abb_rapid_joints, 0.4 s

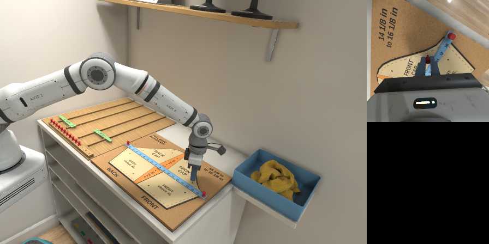R joints 63 57 66 0 57 17, 375 -612 55, 0 0 -100, -98 -18 0, 12. Torso joints 516. Base. Camera -355 -787 665, 85 28 -45, 36 -93 10
MoveAbsJ [62.7,57.5,65.7,-0.1,56.6,17.0], vmax, fine, tool0;
g_MoveTo 11.7;
Set_torso [515.7];
Set_base [0.0,0.0,0.0];

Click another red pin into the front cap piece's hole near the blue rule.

MoveAbsJ [62.7,60.0,65.3,-0.1,54.6,17.1], vmax, fine, tool0;
g_MoveTo 0.0;
Set_base [-0.1,0.0,0.0];
